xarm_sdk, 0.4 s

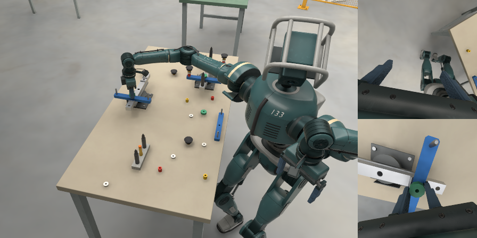R 404 -638 118, 0 -1 -100, 29 96 -1, 33. L 289 299 344, 0 0 -100, 0 -100 0, 110. Base. Camera 858 547 1065, -40 -63 -67, -85 53 1
right.set_servo_cartesian([404.4, -638.2, 117.6, -179.4, 0.3, 163.0])
right.set_gripper_position(255)
left.set_servo_cartesian([289.1, 299.5, 343.8, -180.0, 0.0, 0.0])
left.set_gripper_position(850)
base.move(0.0, 0.0, 0.0)

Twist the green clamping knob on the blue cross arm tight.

right.set_servo_cartesian([404.1, -636.7, 117.6, -179.4, 0.2, 162.1])
right.set_gripper_position(401)
left.set_servo_cartesian([289.1, 299.9, 343.6, -180.0, 0.0, 0.0])
base.move(-0.2, 0.0, 0.0)
